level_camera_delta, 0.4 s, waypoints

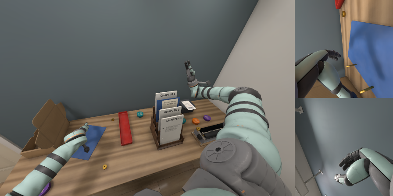R 248 181 571, -53 -77 -36, -17 -32 93, 20, tips 13 23 104, 20 56 105, 5 56 105. L -399 583 349, -66 74 9, -13 0 -99, 81, tips 13 24 96, 18 -102 96, 3 -103 97. Base. Camera 644, 3 61 79, 100 -5 0

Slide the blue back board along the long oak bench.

R500499500500500500501t500500500i501499499m500500500 L473537502t500501500i500501500m500500500 B500500500
